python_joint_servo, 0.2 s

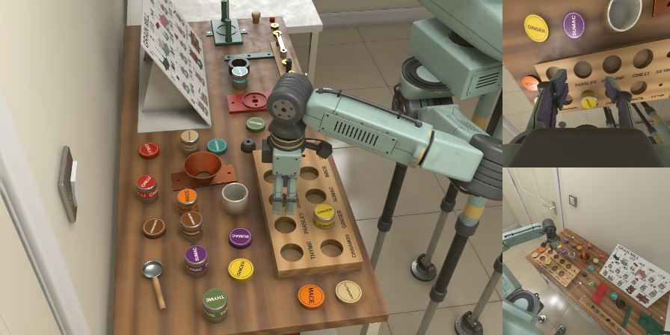R joints -75 111 70 113 -118 -99 -18, 619 91 973, -1 -1 -100, -43 -90 1, 64. Torso joints 589. Base. Camera 999 794 1817, -29 -66 -70, -92 39 1
arm.servo_j([-1.310, 1.935, 1.223, 1.964, -2.058, -1.731, -0.313])
arm.gripper.move(0.064)
torso.move(0.589)
base.move(0.000, 0.000, 0.000)

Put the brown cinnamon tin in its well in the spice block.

arm.servo_j([-1.176, 1.931, 1.269, 1.842, -2.006, -1.742, -0.174])
